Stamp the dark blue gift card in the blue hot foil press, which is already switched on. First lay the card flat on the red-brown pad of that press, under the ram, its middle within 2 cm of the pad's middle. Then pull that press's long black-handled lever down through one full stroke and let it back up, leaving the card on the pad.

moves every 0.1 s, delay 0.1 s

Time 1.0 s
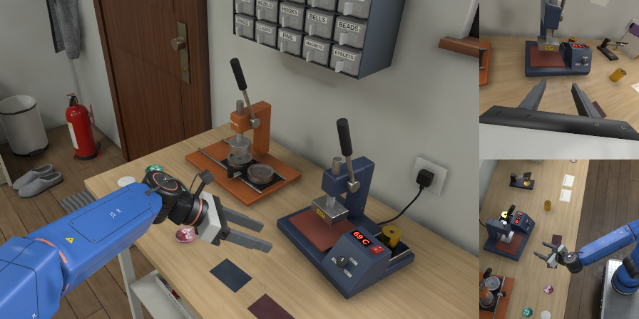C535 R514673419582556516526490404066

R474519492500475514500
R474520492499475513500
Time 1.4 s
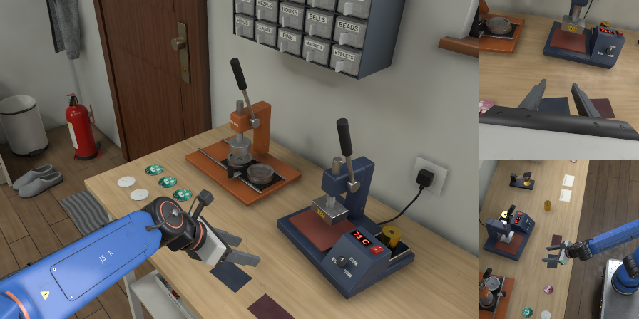C535 R504682416560569541559497419066

R485510495497486506500
R492505497498492504500
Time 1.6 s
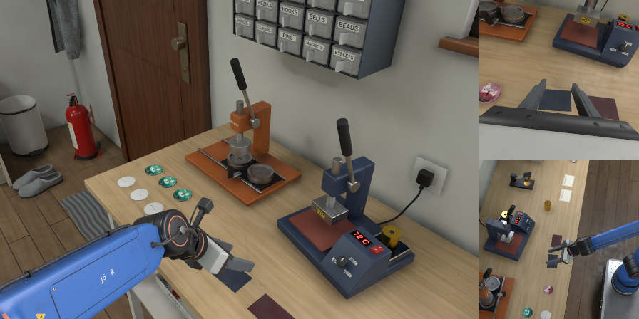C535 R500685415550573547569499427066

hold
hold
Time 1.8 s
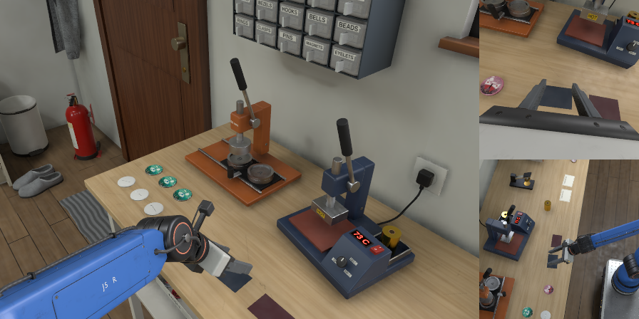C535 R499686414547574548572500430066

hold
hold
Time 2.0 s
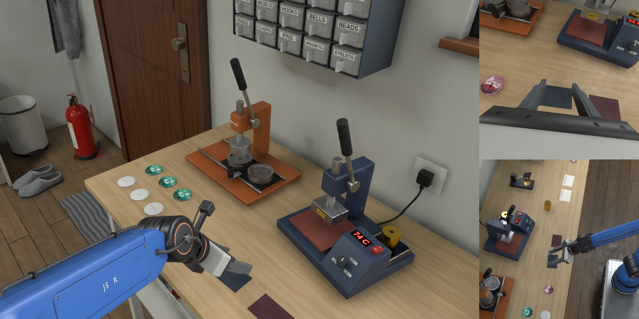C535 R499686414546574548572500430066

hold
R498497500
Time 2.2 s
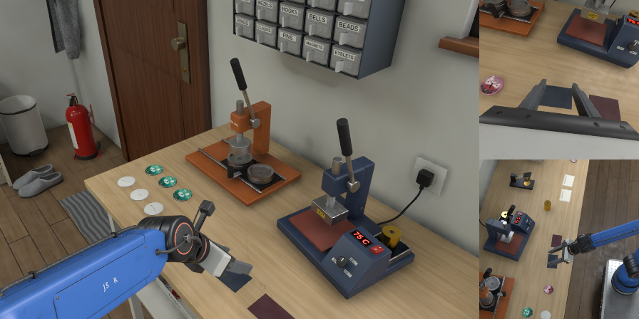C535 R499686414546575548572500430066

hold
hold
